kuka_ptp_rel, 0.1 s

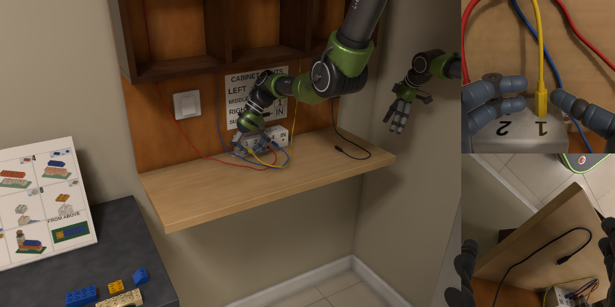R joints 2 -15 106 -4 -56 -140, 430 -187 80, 4 35 -94, -83 53 16, 126, tips 0 -75 146, 12 74 147, -12 74 147. L joints 0 16 61 -41 -79 -84, 551 291 23, -1 0 -100, 4 100 0, 21, tips 0 20 130, 12 -18 131, -12 -18 131. Torso joints 845. Base. Camera -463 768 590, 83 -33 -45, -39 -92 -4

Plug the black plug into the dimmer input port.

R: PTP_REL {A1 0.01, A2 -0.04, A3 0.05, A4 0.01, A5 0.01, A6 -0.01}
L: PTP_REL {A1 -0.17, A2 -2.50, A3 4.27, A4 -0.24, A5 0.37, A6 0.96}
L: GRIP(20.2)
